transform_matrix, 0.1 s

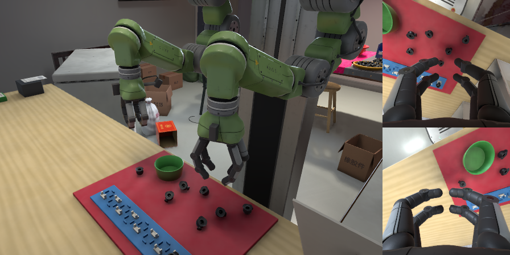R 421 -167 148, 0 0 -100, 34 94 0, 11, tips 18 -13 130, 18 13 131, -18 13 131, -18 -13 131. L 422 165 148, 0 0 -100, -34 94 0, 30, tips 18 23 146, 18 -23 146, -18 -23 146, -18 23 147. Base. Camera 808 474 508, -62 -64 -45, -72 70 0
right matrix: -0.940 0.341 0.003 0.421 0.341 0.940 -0.003 -0.167 -0.004 -0.002 -1.000 0.148; gripper: 0.011; thumb: 0.018 -0.013 0.130; index: 0.018 0.013 0.131; middle: -0.018 0.013 0.131; ring: -0.018 -0.013 0.131
left matrix: -0.941 -0.337 0.001 0.422 -0.337 0.941 -0.003 0.165 0.000 -0.003 -1.000 0.148; gripper: 0.030; thumb: 0.018 0.023 0.146; index: 0.018 -0.023 0.146; middle: -0.018 -0.023 0.146; ring: -0.018 0.023 0.147
base: 0.000 0.000 0.000

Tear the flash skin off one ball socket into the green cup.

right matrix: -0.940 0.341 0.003 0.420 0.341 0.940 -0.004 -0.167 -0.004 -0.003 -1.000 0.126; thumb: 0.018 -0.014 0.131
left matrix: -0.941 -0.337 0.001 0.422 -0.337 0.941 -0.003 0.165 0.000 -0.003 -1.000 0.126
